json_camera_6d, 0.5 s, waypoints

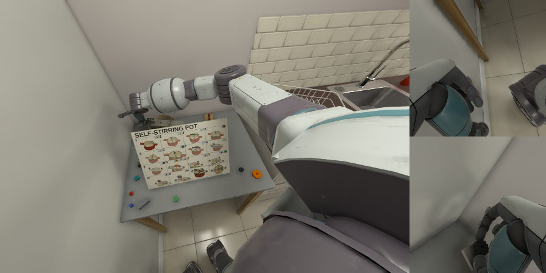R -400 -95 905, -3 61 80, -52 -69 51, 13, tips 20 34 132, 32 81 135, 9 55 88. L -201 748 644, 27 84 47, 53 28 -80, 30, tips 21 -33 153, 30 -83 154, 6 -83 155. Base. Head -36 51. Camera 1532, 0 -63 -78
{"right": {"position": [-0.400, -0.095, 0.905], "rotation": [-0.855, 0.397, -0.335, -0.518, -0.690, 0.505], "gripper": 0.013, "thumb": [0.020, 0.034, 0.132], "index": [0.032, 0.081, 0.135], "middle": [0.009, 0.055, 0.088]}, "left": {"position": [-0.201, 0.748, 0.644], "rotation": [0.805, -0.464, 0.369, 0.528, 0.278, -0.802], "gripper": 0.030, "thumb": [0.021, -0.033, 0.153], "index": [0.030, -0.083, 0.154], "middle": [0.006, -0.083, 0.155]}, "base": [0.000, 0.000, 0.000], "head": [-0.628, 0.891]}

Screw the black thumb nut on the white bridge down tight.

{"right": {"position": [-0.399, -0.095, 0.905], "rotation": [-0.859, 0.392, -0.330, -0.512, -0.688, 0.514], "gripper": 0.000, "thumb": [0.014, 0.047, 0.131], "index": [0.036, 0.068, 0.133], "middle": [0.009, 0.055, 0.087]}, "left": {"position": [-0.200, 0.749, 0.644], "rotation": [0.806, -0.463, 0.370, 0.528, 0.276, -0.803], "gripper": 0.029, "thumb": [0.021, -0.033, 0.153], "index": [0.030, -0.084, 0.155], "middle": [0.006, -0.084, 0.155]}, "base": [0.000, -0.001, 0.000], "head": [-0.628, 0.891]}
